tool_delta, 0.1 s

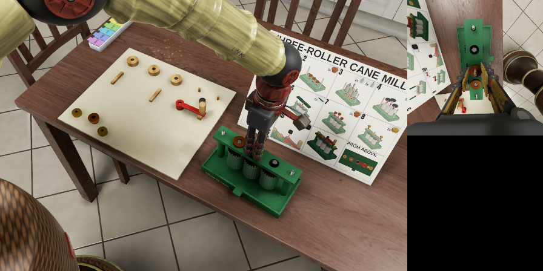R 145 739 487, 0 100 0, -58 0 -81, 31. Camera 898, 1 82 57, 100 -1 0

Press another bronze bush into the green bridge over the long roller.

R500500504500500500493
